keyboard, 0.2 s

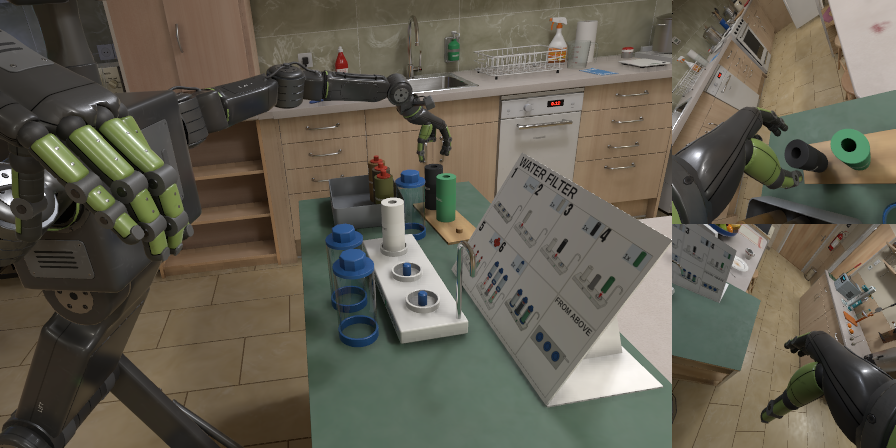R -178 132 310, 0 100 0, 98 0 -19, 96, tips 15 -12 123, 21 106 124, 4 106 125, -13 107 122, -28 104 102. L 239 425 1328, 1 100 -1, -86 1 -52, 67, tips 15 -6 124, 24 -88 125, 6 -88 125, -10 -40 66, -21 -39 59. Base. Camera 595, -4 42 91, 100 9 0

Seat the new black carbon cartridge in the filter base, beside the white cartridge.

L> f26 w1 thumb 0 1 0
